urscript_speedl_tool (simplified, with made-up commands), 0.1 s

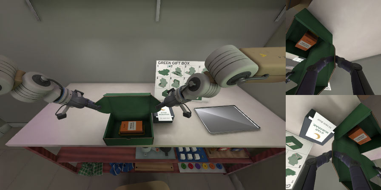R 85 349 332, -37 82 44, -79 -3 -61, 0, tips 0 -6 145, 0 8 146. L -224 349 327, 36 81 46, -80 2 59, 0, tips 0 7 145, 0 -7 146. Base. Head -6 40. Camera 1323, 0 64 76, 100 0 0

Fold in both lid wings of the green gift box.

right: speedl(in_tool([0.012, 0.040, -0.004, 0.24, 0.06, 0.59]), a=5)
right: rq_move(255)
right: set_thumb([0.000, 0.000, 0.000])
right: set_index([0.000, 0.000, 0.000])
left: speedl(in_tool([0.008, -0.042, -0.002, -0.26, -0.01, -0.59]), a=5)
left: rq_move(255)
left: set_thumb([0.000, 0.000, 0.000])
left: set_index([0.000, 0.000, 0.000])
set_base([0.000, 0.000, 0.00])
set_head([0.00, 0.00])
